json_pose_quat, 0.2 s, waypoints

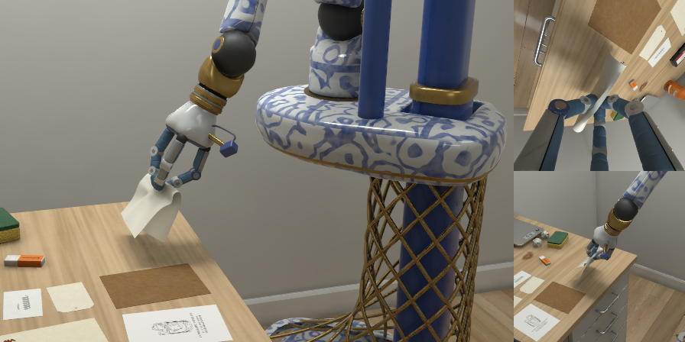R 171 560 873, 36 35 -86, 61 61 50, 0, tips 0 -11 146, 5 3 144, -6 4 144. Camera -562 1726 1362, 41 -86 -32, -90 -44 2
{"arm": {"position": [0.171, 0.560, 0.873], "rotation": [0.101, 0.370, 0.891, 0.241], "gripper": 0.000, "thumb": [0.000, -0.011, 0.146], "index": [0.005, 0.003, 0.144], "middle": [-0.006, 0.004, 0.144]}}

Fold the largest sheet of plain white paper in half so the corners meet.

{"arm": {"position": [0.221, 0.610, 0.865], "rotation": [0.137, 0.356, 0.863, 0.332], "thumb": [0.000, -0.005, 0.143], "index": [-0.002, -0.001, 0.140], "middle": [0.000, 0.000, 0.141]}}
